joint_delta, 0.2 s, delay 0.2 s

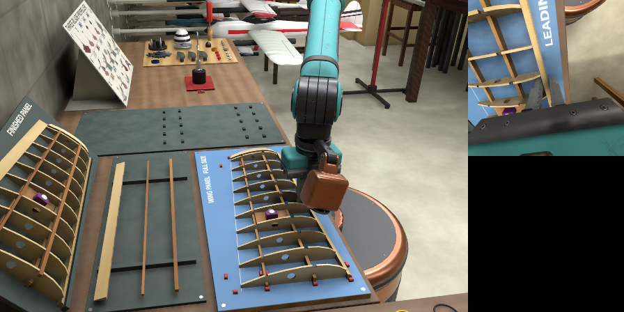R joints -68 -9 118 0 71 -23, 245 451 12, 0 0 -100, -100 0 0, 16. Camera 536 1162 538, -16 -86 -49, -98 19 0

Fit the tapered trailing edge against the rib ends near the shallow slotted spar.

R504493465500542496500
